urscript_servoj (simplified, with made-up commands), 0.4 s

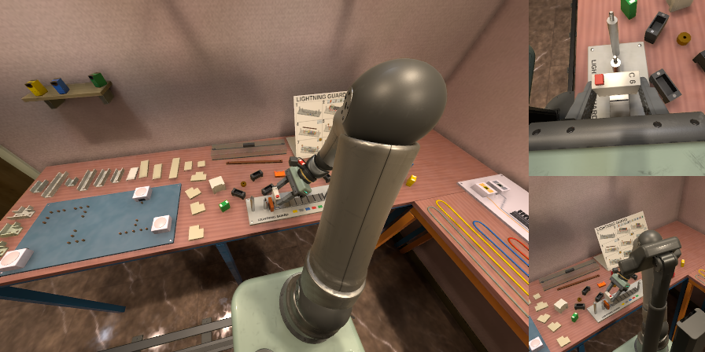R joints 18 17 -7 131 47 65 31, 375 7 84, 0 71 -71, 100 1 0, 55. Torso joints 473. Base. Head -12 49. Camera 9 135 632, 65 -13 -75, -20 -98 0
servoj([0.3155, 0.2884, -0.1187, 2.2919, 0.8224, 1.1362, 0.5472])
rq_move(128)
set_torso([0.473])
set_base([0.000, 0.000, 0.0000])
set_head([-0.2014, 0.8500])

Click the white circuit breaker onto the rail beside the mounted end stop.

servoj([0.3210, 0.3336, -0.1137, 2.3019, 0.8460, 1.1015, 0.4972])
rq_move(151)
set_base([0.000, 0.000, -0.0001])
set_head([-0.2003, 0.8500])
